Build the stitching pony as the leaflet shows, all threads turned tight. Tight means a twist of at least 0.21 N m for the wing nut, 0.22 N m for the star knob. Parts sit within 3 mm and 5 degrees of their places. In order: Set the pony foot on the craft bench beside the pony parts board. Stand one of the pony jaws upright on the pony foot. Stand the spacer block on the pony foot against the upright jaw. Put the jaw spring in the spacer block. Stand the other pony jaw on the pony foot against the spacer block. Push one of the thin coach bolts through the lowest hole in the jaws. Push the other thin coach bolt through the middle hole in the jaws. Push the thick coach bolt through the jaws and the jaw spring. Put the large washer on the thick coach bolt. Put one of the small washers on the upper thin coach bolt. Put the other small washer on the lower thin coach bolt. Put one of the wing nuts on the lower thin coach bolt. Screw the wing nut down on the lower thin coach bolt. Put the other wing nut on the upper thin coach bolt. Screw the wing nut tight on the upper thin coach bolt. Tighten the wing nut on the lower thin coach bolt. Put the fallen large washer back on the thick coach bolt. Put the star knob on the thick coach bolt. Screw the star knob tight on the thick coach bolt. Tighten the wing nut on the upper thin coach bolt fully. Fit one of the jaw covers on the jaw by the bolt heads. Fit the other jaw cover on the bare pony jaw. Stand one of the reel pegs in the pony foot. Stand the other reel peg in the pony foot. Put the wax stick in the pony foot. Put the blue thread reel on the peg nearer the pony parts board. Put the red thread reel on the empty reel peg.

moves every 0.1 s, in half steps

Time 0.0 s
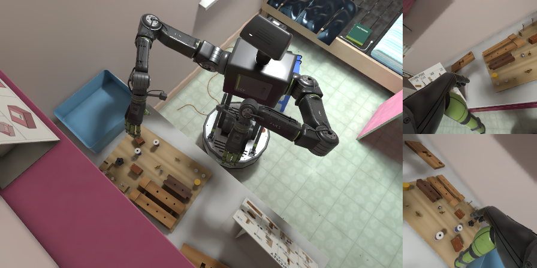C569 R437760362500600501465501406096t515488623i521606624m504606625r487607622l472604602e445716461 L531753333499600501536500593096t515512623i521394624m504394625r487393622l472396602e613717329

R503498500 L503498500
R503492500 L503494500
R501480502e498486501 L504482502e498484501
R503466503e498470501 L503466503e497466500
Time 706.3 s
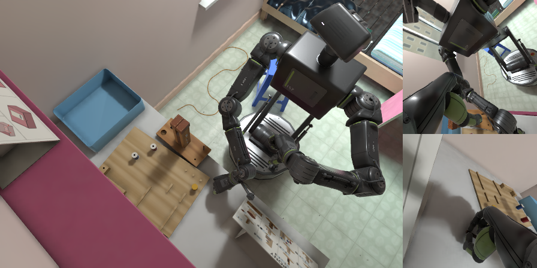C569 R527815299500600502406501465000t518535606i519553608m507545564r490542558l478541552e535755382 L568719320466593509473500404046t515495624i515412625m507457574r490460566l479461559e639707291

hold
hold
R499504502498500499500
R497510501
R497512501
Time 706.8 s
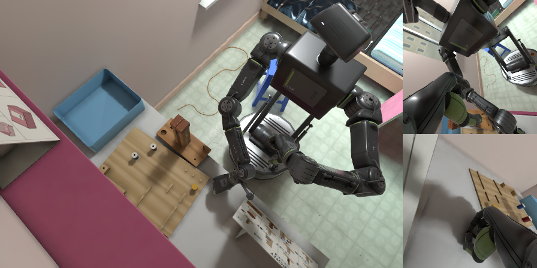C569 R527817299500600501406501465000t518535606i519553608m507545564r490542558l478541552e535755383 L568719320466593509473500404046t515495624i515412625m507457574r490460566l479461559e639707291

R501508503
hold
R501500503
hold
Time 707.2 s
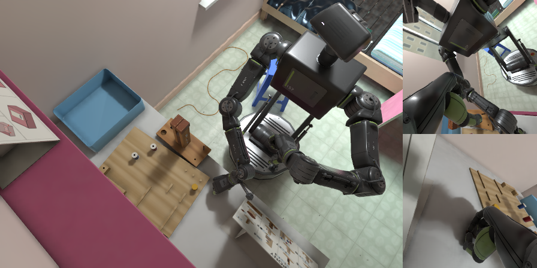C569 R527818299500600501406501465000t518535606i519553607m507545564r490542558l478541552e536756382 L568719321466593509473500404046t515495624i515412625m507457574r490460566l479461559e639707291

hold
Rt500501500i500498499
Rt501500500i500499500
Rt500498500i500502500
Rt500495501i500504500
Rt500492501i499510500m500499502r500500502l500500502
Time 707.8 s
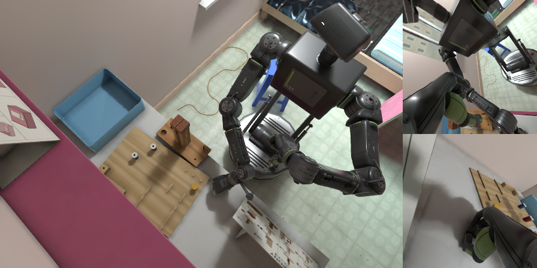C569 R527818299500600501406501465003t518532606i519555607m507545564r490542558l478541552e536756382 L568719320466593509473500404046t515495624i515412625m507457574r490460566l479461559e639707291

Rt499493501i498511500m500499505r500500503l501498503
Rt499497500i498511500m500500506r500500504l500499503
Rt499499500m500500506r500498505l501498503
Rt500501500i500499500m500500505r500498505l500499504
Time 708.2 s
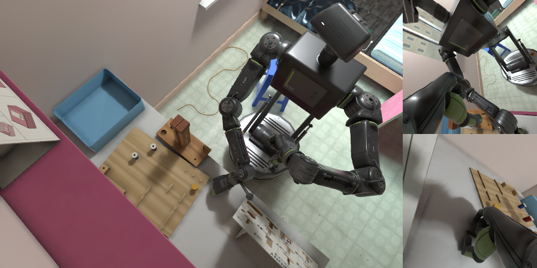C569 R527818299500600501406501465013t517528606i517567607m507544571r490541563l478540556e536756382 L568719320466593509473500404046t515495624i515412625m507457574r490460566l479461559e639707291

Rt500507498i501491498m500500502r500499502l501499502
Rt501514495i503484494m500500498r500500498l500501499
Rt502518492i504483491l501501497
Rt502511495i502491495m500500497r500500497
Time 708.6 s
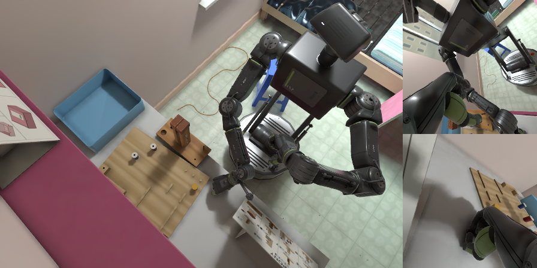C569 R527818299500600501406501465000t518536605i519555603m507544570r490541562l479540556e536756382 L568719320466593509473500404046t515495624i515412625m507457574r490460566l479461559e639707291

Rt499495503i498508505m500499503r500500502l500500502
Rt499493502i498511507r500501503l500500502
Rt499492502i498513507
Rt500496501i499505502m500501502r500500502l500500502
